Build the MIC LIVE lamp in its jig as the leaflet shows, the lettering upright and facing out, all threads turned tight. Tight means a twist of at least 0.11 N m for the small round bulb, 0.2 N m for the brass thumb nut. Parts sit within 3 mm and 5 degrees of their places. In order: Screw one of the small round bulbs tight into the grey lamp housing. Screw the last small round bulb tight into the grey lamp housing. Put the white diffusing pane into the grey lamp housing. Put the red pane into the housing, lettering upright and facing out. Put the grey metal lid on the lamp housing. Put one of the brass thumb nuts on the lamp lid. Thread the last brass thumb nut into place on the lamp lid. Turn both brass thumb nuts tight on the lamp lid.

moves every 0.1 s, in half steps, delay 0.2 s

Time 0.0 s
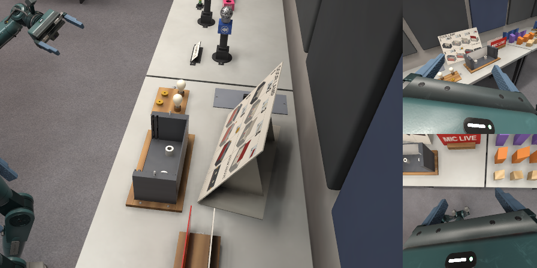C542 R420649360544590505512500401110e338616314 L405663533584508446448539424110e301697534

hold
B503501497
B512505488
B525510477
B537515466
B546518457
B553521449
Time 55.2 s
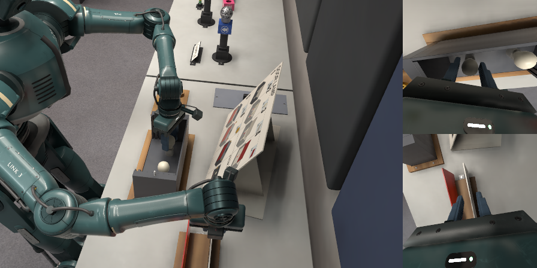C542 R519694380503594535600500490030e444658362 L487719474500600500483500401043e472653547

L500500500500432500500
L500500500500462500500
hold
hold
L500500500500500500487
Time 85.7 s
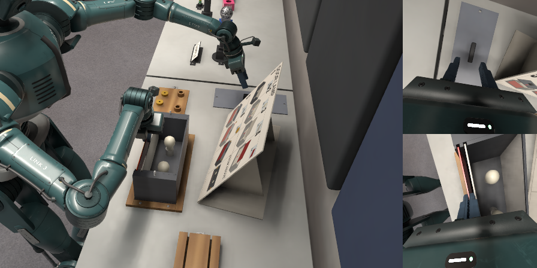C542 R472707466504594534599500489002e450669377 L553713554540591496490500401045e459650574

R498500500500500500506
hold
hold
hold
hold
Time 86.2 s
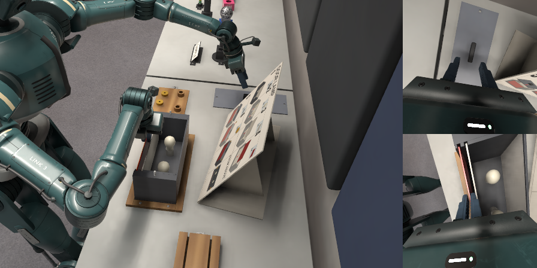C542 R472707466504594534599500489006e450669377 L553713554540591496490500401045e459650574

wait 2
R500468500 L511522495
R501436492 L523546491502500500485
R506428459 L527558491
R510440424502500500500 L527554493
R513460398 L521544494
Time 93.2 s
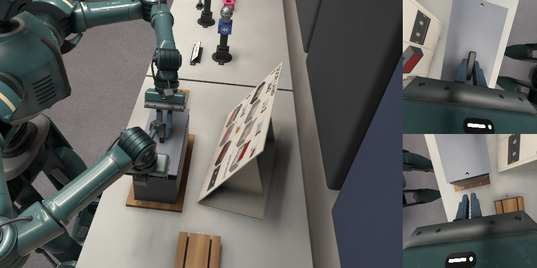C542 R478690413504592540599500489006e421658344 L483697460495592460401500511014e470643555

L500508502
L500508500
L500508500
L500508500
L500506500
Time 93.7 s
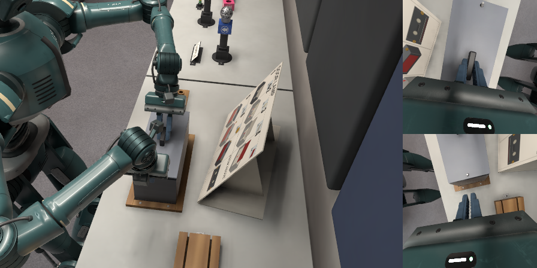C542 R478690413504592540599500489006e421658344 L483700460495592460401500511014e470644555

hold
L498502502
hold
hold
L500498500500500500500
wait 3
L500498500500500500520
L500500500
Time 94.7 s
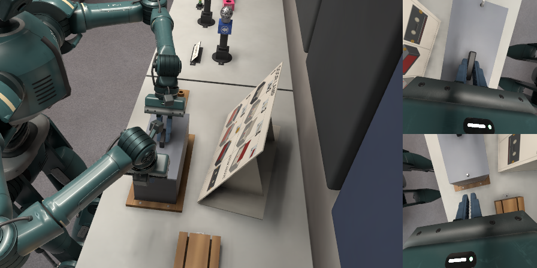C542 R478690413504592540599500489006e421658344 L483701460496591460401500511014e470645555

hold
hold
hold
hold
R497496472487486487500 L500470500
R496494444475472477500 L499442506502498502503
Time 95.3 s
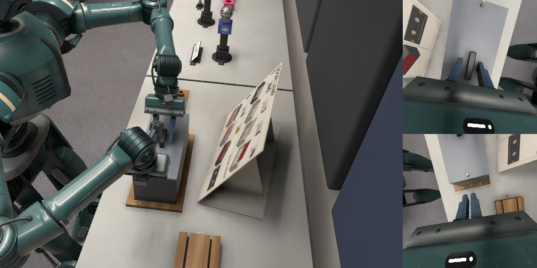C542 R478690413504592540599500489006e421658344 L483701460496591460401500511034e470645555

R494492428469466473500 L494442539505484506500
R494492426465464474500 L490460574509466513500
R496492428463462476500 L490480594514446521500
R496490428462460480500 L489494598519430524500
R496492426460462482500 L489502598521422524500
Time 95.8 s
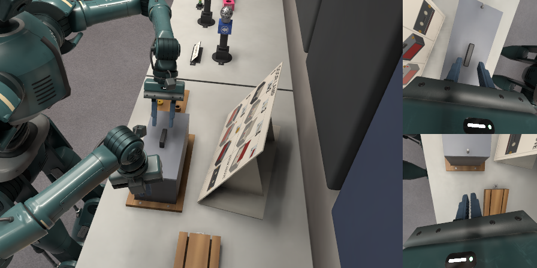C542 R477688397516597518596481518006e412653340 L482690470496593463400493493037e464638565

R494492426460462484500 L489504598520420522500e456478557
R495490434462466488500 L489504600520420520500
R496490444469472491500 L489502600520420518500
R498494466481484496500 L489506600520418514500
R499498488492494499500 L489508600519418512500
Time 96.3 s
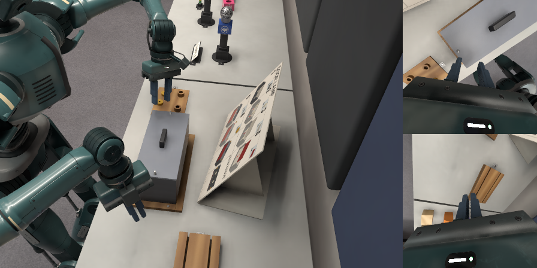C542 R476686378528596492580481556006e403650337 L479690497498598479434483427037e452634581

R500500500 L491516598519418508500
L490526596519418506500
L490540590517422504500
L491556579514432502500
L493576567510458501500
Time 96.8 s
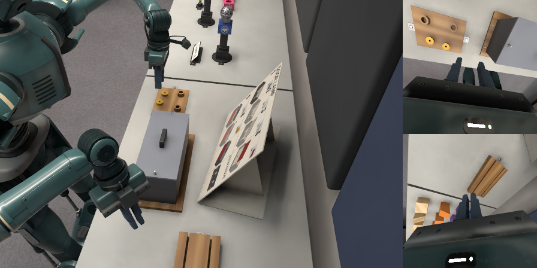C542 R476685375530595487577484561006e402649337 L476695524500600495505495400037e437637593

L494594553e466522520
L496598535e483520512
L498592520500500498500e498520500
L501576508
L500556502
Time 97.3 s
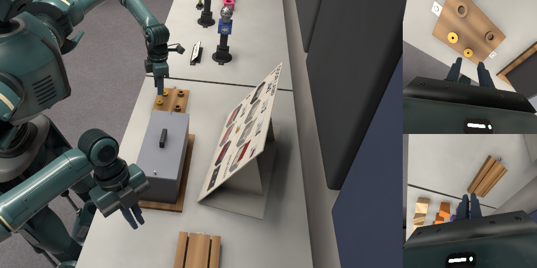C542 R476685375530595487577484561006e402649337 L474720539500600501530500405037e431644596

L500538500
L500524500
L500510500
hold
L500500500
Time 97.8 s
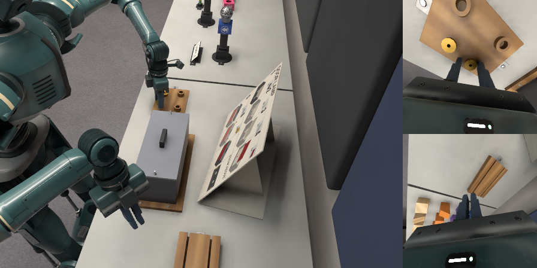C542 R476685375530595487577484561006e402650337 L474730539501600500530500405037e433646595

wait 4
R502500500
hold
hold
hold
L500500498
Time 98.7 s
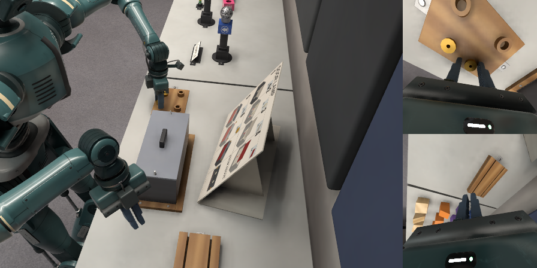C542 R476685375530595487577484561006e403650337 L474730539501600500530500405037e433646595

L500500496500500500463
hold
hold
hold
hold
hold
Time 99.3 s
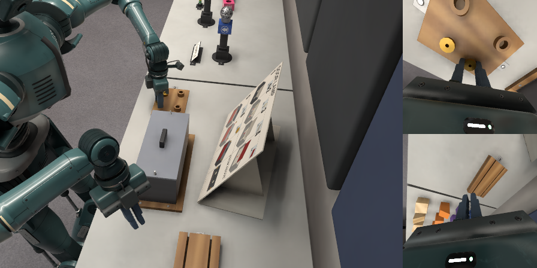C542 R476685375530595487577484561006e403650337 L474730538501600500530500405024e433646595

L502466496
L501430490
L503404475501500492500
L506394459500498484500
L510392443499498472500e513466491
Re500494500 L513398430498498464500
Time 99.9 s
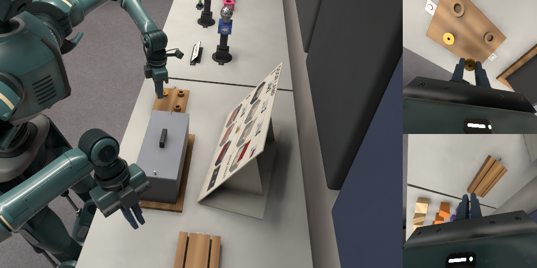C542 R476685375530595487577484561006e403650337 L475711533507600501531498405024e432642596

L511412416495498468500
L511428402490500481500
L508450390487500493500
L507466381486500500500
L507484377488500503500
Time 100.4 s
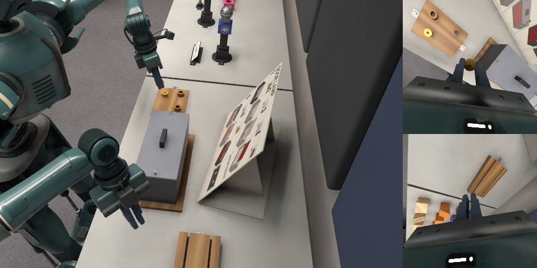C542 R476685375530595487577484561006e403649337 L478689509529596495531486406024e446632586

L504496375489500505500
L504500373489500505500
L505500377493500509500e559492391
L501500379502498520500e552492372
L499500379511498527500e543494359
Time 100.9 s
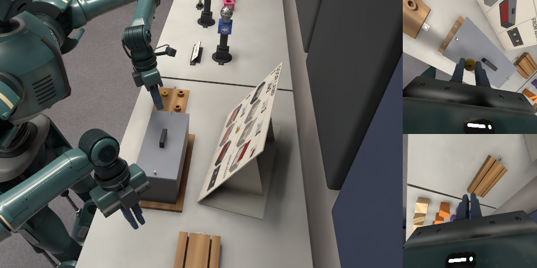C542 R476685375530595487577484561006e403649337 L479687476524596486532479408024e467628558

L499502381517500530500
L499502383519500528500
L501500383514498517500
L504502387
L504510409500498500500
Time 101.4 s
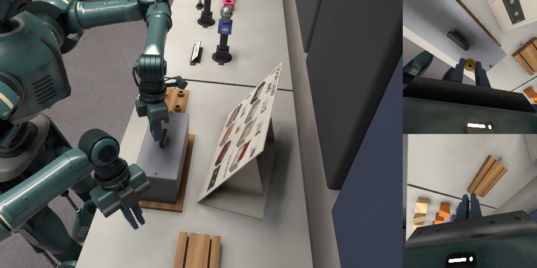C542 R476685375530595487577484561006e403649337 L479687440500600501536501407024e473629518

L505516435
L506512467
hold
hold
hold
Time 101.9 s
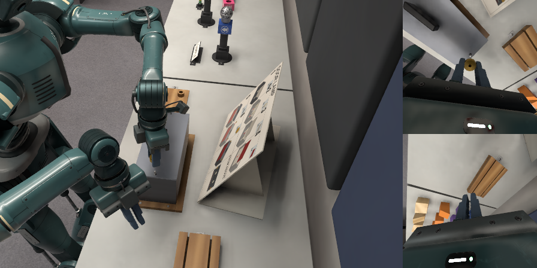C542 R476685375530595487577484561006e403649337 L480690428500600501537501407024e470631503

L500502500
L500506500
L500508500
L498510500500500498500
L498512500
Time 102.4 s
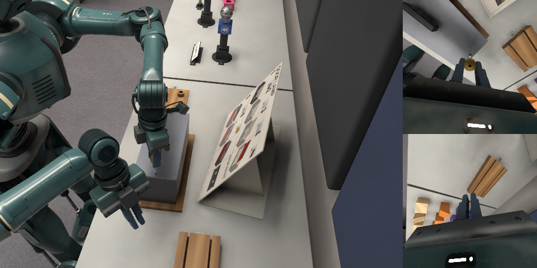C542 R476685375530595487577484561006e403649337 L480691429500600501537501407024e471632503

L500512500
L500512500
L500512500
L500510500
L500510500
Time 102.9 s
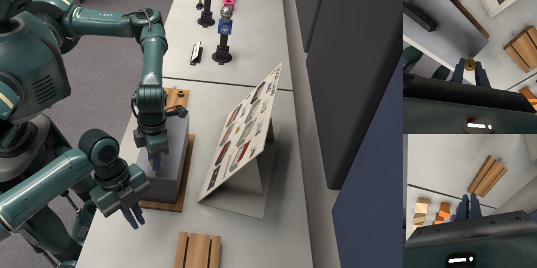C542 R476685375530595487577484561006e403649337 L480694429501600501537500407024e471633503

L500512500
L500512500
L500510500
L500510500
L500512500
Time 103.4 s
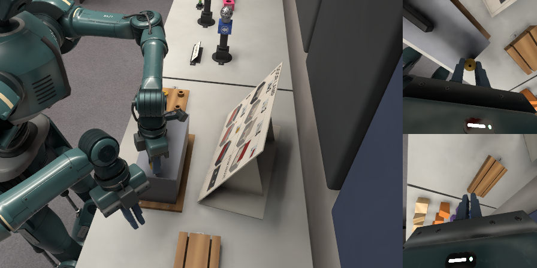C542 R476685375530595487577484561006e403649337 L480697429501600501537500407024e471635503

L500512500
L500512500
L500510500
L500510500
L500512500
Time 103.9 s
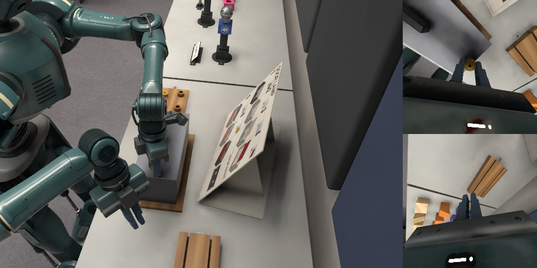C542 R476685375530595487577484561006e403649337 L480700428501600500537500407024e471636503

L500508500
hold
hold
L500502502500500500513
hold
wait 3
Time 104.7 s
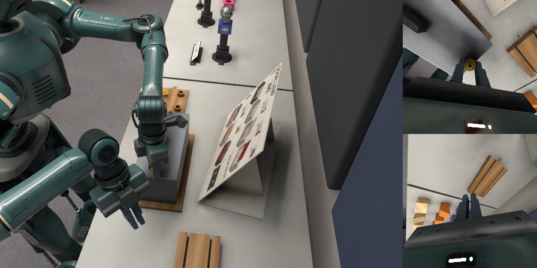C542 R476685375530595487577484561006e403649337 L480701428501600500537500407024e471637503

hold
hold
hold
L500468504
L500440516
L502444554495490494500
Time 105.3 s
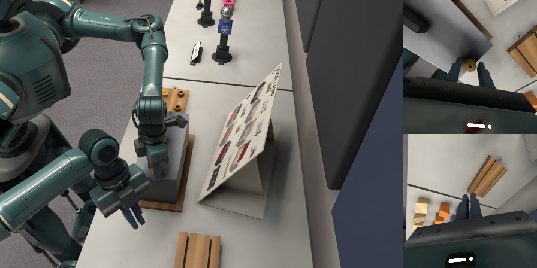C542 R476685375530595487577484561006e403649337 L480701429501600500537500407037e471636503

L502468594489480491500
L506486612480474482500
L506496614473470475500
L503498616477468476500
L501498617484468484500
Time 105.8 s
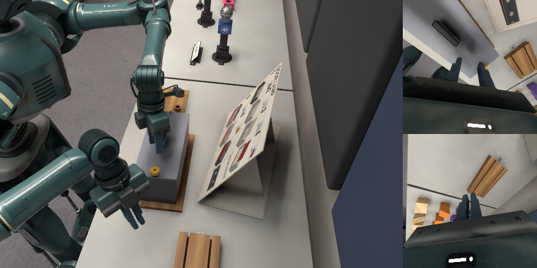C542 R476685375530595487577484561006e402649337 L481691449512599490550485415037e473628534

L501500619491468493500
L501502619498470498500e455500607
L501502623502468500500e447500604
L499500621502468502500e440506597
R500500500 L499502621502468502500e432512594
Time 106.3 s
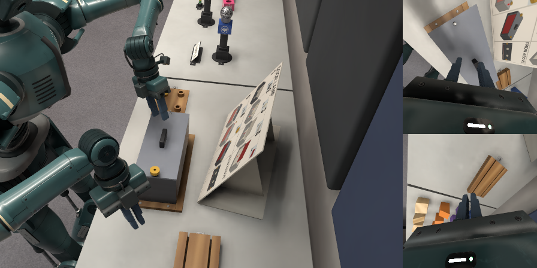C542 R476685375530595487577484561006e403649337 L481691484528595486572470438037e462628567

L499502623504468500500e423516591
L499500623504468500500e415520586
R500500504500496502532 L499500623504468502500e410524576
R503502530495474509500 L499508623504468502500e407530566
R506504558490448515500 L499518619505468506500e411530554
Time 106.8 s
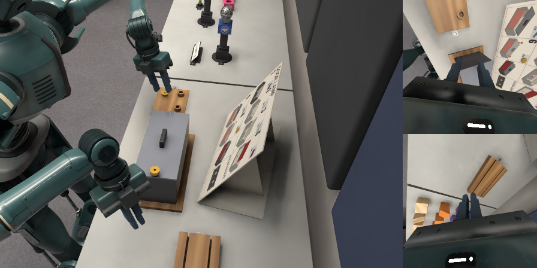C542 R476685375529595488577484562010e403649337 L480691518530595497588471461037e440633591

R508508578486430520500 L496536615502468520500
R507508586486424522500 L491554606498470532500
R508508590488420521500 L489576586496482537500
R510508589490418521500 L491594565496492533500
R510508587494420521500 L496600541496498521500
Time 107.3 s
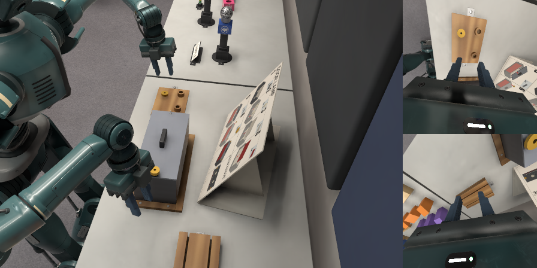C542 R478687396518598492527503596038e422652344 L478703546510599502598491485037e422641600

R509506585496420519500e567490545 L498598522
R507506586498418516500e564484549 L499580510
R507506584500420516500e560474550 L498560504
R506506574504432514500e549480545 L500540500e513504493
R504504558503446510500 L502526498
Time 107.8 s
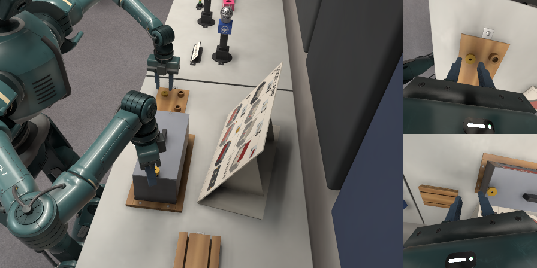C542 R480689417506600497459505591038e441650358 L477725553500600500599500486037e424645599

R501502532503470506500 L502510498
hold
hold
hold
R500500500500500500500
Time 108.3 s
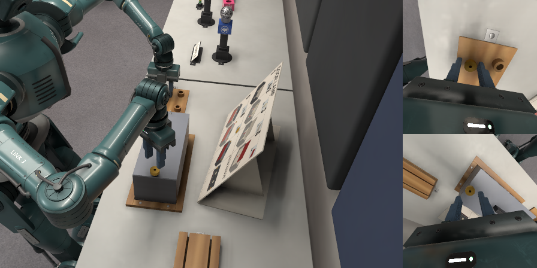C542 R481689427500600499432500573038e446649363 L477730553501600501599499486037e426645599

hold
L502500500
L504500498500500500463
hold
hold
hold
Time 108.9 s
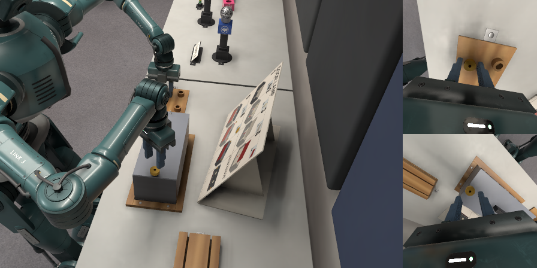C542 R481689427500600499432500573038e446649363 L478729552501600501599499486025e426645598

hold
hold
R500522500500500500497 L500472498
R500542500 L501440492
R498544500 L505418475502500496500
R500536500 L508408459503500490500
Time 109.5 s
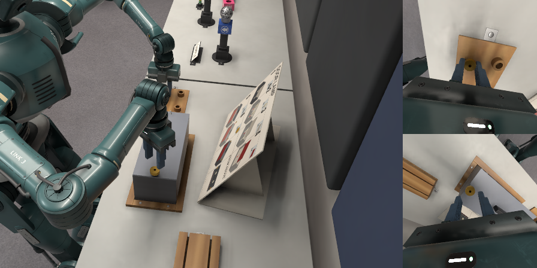C542 R481694427499600499432500573035e446651363 L478723552501600500599499486024e425644599

R500526500 L512406448504502479500
R500518500 L516408442505502471500
R500510500 L515416434501502474500
L514422424496502484500e548468475
L511436414495500509500e576454456
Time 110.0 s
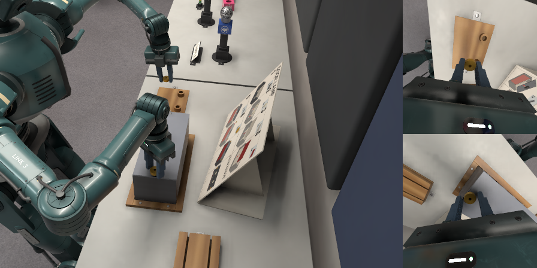C542 R481700427500600499432500573035e445654363 L481699537520598503597481485024e428639598

L506450405495500529500
L507470397498502532500
L508484392499502526500
L509496396500500514500
L510502404500500504500e562484419
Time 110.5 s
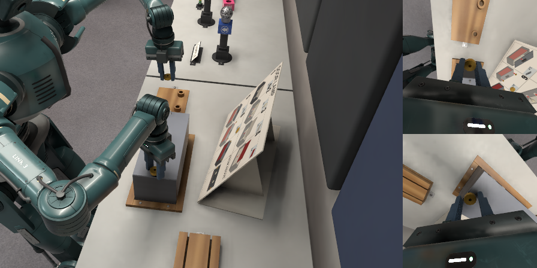C542 R481701427500600499432500573035e445654363 L484687514504600501599496484024e452629580

L510510422e545488433
L508516445
L505512471
hold
hold
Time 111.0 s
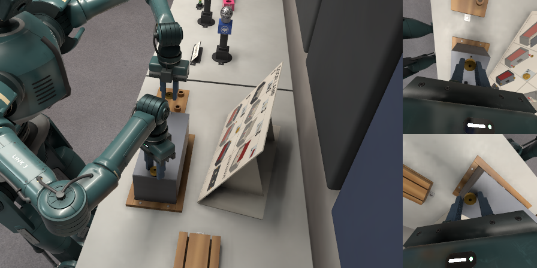C542 R481700427500600499432500573035e445654363 L486690493500600501599500484024e463627564

hold
hold
L500506500
L502510500
L502512500
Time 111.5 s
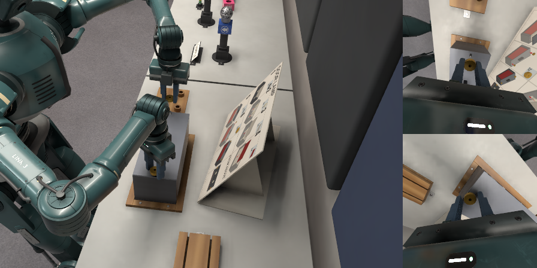C542 R481700427500600499432500573035e445654363 L486690493500600501599500484024e463627564

L502510500
L502510502
L500512502
L500512500
L500512500
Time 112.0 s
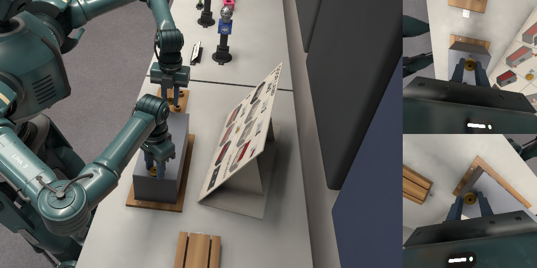C542 R481700427500600499432500573035e445654363 L487693493500600501599500484024e464629564

L500510500
L500510500
L500512500
L500512500
L500510500
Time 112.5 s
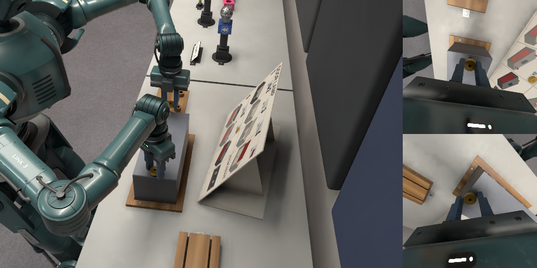C542 R481700427500600499432500573035e445654363 L487697493500600501599500484024e464630564

L500510500
L500512500
L500512500
L500512500
L500512500
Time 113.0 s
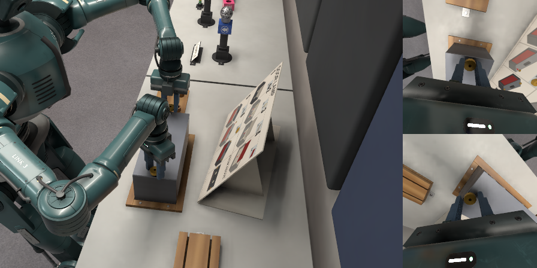C542 R481700427500600499432500573035e445654363 L487699493500600501599500484024e464632564

L500500500
hold
hold
hold
hold
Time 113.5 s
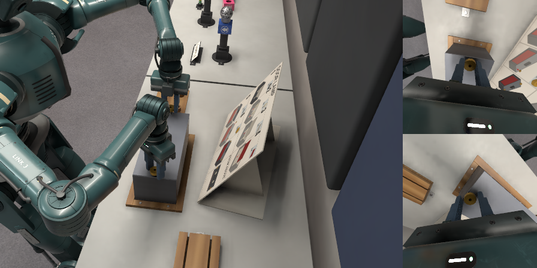C542 R481700427500600499432500573035e445654363 L487699493500600501599500484024e464632564

hold
hold
L500502500
hold
L500504500
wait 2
L500506500
hold
L502504500
L500504498
L498504498
L500502502
L502500504
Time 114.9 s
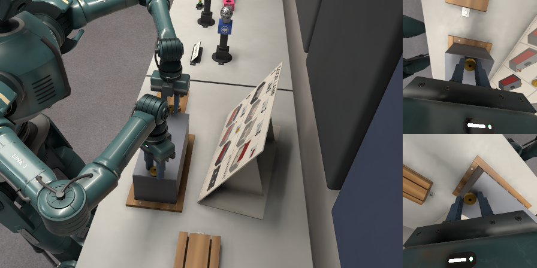C542 R481701427500600499432500573035e445654363 L487700493500600501599500484024e465632564

L502502502
L502504502500500500500
L500506502
L500506502
L500504500500500500500
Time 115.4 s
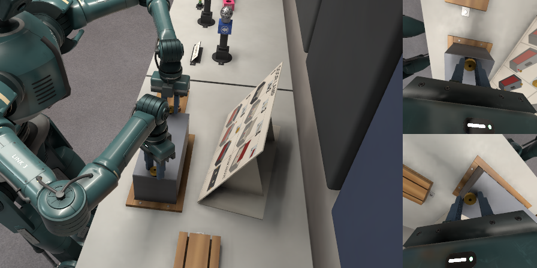C542 R481700427500600499432500573035e445654363 L487700493500600500599500484024e464633564

L500504500
L500504500
L500504500
hold
L500506500
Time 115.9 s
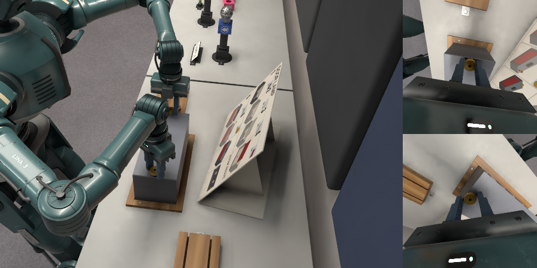C542 R481700427500600499432500573035e445654363 L487701493500600500599500484024e465633564

hold
hold
L500504500
hold
hold
L500500500
hold
hold
hold
hold
R500500500500500500465
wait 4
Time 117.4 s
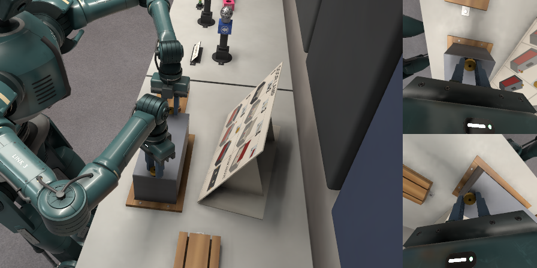C542 R481700427499600499432500573026e445654363 L487701493500600500599500484024e465633564

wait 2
R502502500500504500500 L500500500500504500500
R502502500500528500500 L500500500500528500500
R502502500500556500500 L500500500500556500500
R502502498500584500500 L500500500500584500500
R502502500500604500500 L500500500500602500500
R502502500498612500500 L500500500500610500500e500500500
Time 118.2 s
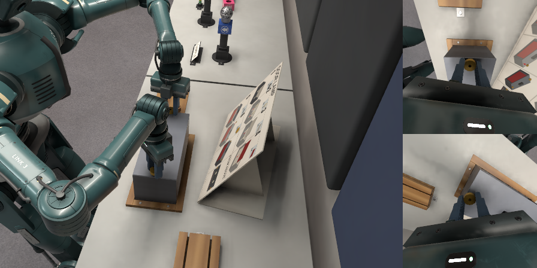C542 R481700427499600499454500589026e445655363 L487701493500600500590500457024e465634564

R500502500498614500500 L500500500500612500500
R500502500500614498500 L500500500500612500500
R500502500498612498500 L500500500500612500500
R500502500498612500500 L502500500500612500500
R500502500500612500500 L502500500500612500500e500500500
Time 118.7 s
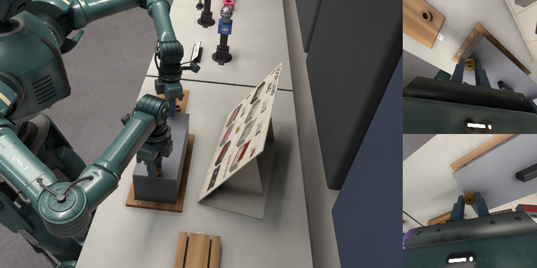C542 R481700427500600499562501579026e445656363 L486701493500600500500500400024e465635564

R502502500500612500500 L502500500500612500500
R502502500500612500500 L502500500500612500500
R502502500500612500500 L502500500500612500500
R502502500500612500500 L502500500500612500500e500500500
R502502500500612500500 L502500500500612500500
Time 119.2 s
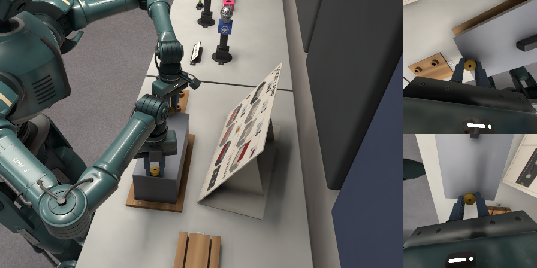C542 R481701427499600499599500487026e445659364 L487701493500600501413500450024e465637564

R502502500500612500500 L502500500500612500500
R502502500500614500500 L502500498498612500500
R502502500498612500500e502498500 L502500498500612500500e502498500
R502502500498612500500e504478498 L500500498500612500500
R502502500500612500500 L500500498498612500500
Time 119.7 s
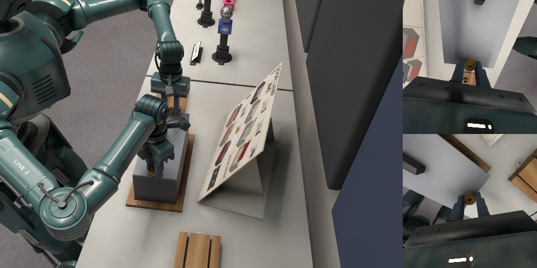C542 R481701427499600499547500412026e445660364 L487702493500600500408500540024e465637564

R502502500500612498500 L500500498500614500500
R502502500498612500500 L500500498500612500500
R502502500498612500500 L500500498500612500500e500500500
R502502500498612500500 L500500498500612500500
R502502500500612500500 L500500500500612500500
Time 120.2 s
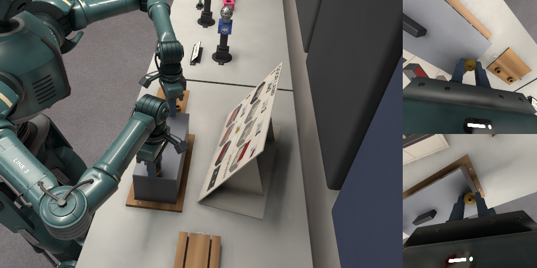C542 R481701427499600499440499420026e445660364 L487702493500600500499500600024e465638564

R502502500500610500500 L500500500500610500500
R502502500498594500500 L500500500500592500500e500500500
R502502500498570500500 L500500500500570500500
R502502500500538500500 L500500500500540500500
R502502500500514500500
